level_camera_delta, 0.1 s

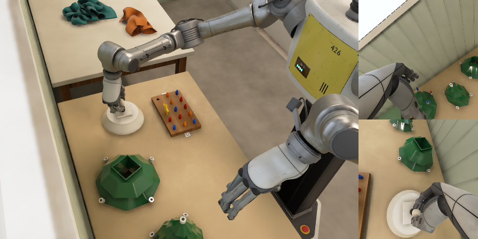R -173 957 925, 14 88 45, -24 47 -85, 18, tips 16 33 134, 25 66 135, 6 66 135, -11 46 60. L 184 617 350, 0 100 0, 91 0 41, 104, tips 9 10 133, 25 -112 135, 6 -113 135, -11 -113 131. Base. Camera 1059, 4 75 66, 100 -6 0

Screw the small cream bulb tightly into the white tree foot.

R498500500501553501486t500515496i499495498m500496498r500500500 L500500500 B500500500
